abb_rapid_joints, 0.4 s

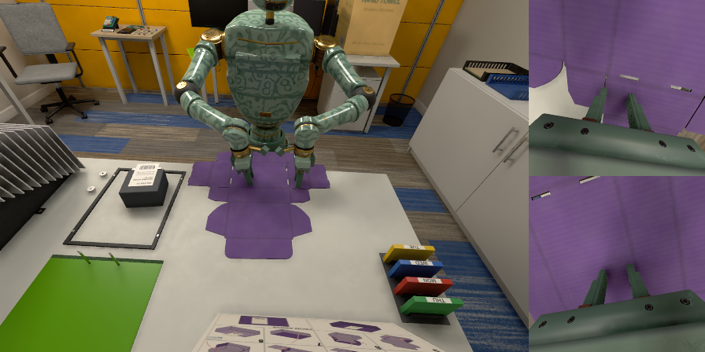R joints 84 14 -80 68 106 -92 -12, 591 -32 777, 1 23 -97, 100 2 1, 34. L joints 86 29 -85 85 97 -95 -4, 590 147 777, 14 -1 -99, -99 -1 -14, 34. Torso joints 222. Base. Camera 1256 36 1409, -73 -2 -68, -6 100 4
T_ROB_R: MoveAbsJ [84.0,14.3,-80.5,68.4,105.8,-91.5,-12.3], vmax, fine, tool0;
T_ROB_R: g_MoveTo 34.1;
T_ROB_L: MoveAbsJ [85.7,29.4,-84.9,84.6,97.4,-95.4,-4.5], vmax, fine, tool0;
T_ROB_L: g_MoveTo 34.0;
Set_torso [222.0];
Set_base [0.0,0.0,0.0];

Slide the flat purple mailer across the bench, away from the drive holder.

T_ROB_R: MoveAbsJ [82.5,16.1,-81.5,72.3,104.3,-90.4,-9.6], vmax, fine, tool0;
T_ROB_R: g_MoveTo 36.2;
T_ROB_L: MoveAbsJ [84.6,29.2,-85.3,84.6,96.4,-94.4,-5.3], vmax, fine, tool0;
T_ROB_L: g_MoveTo 35.9;
Set_torso [220.0];
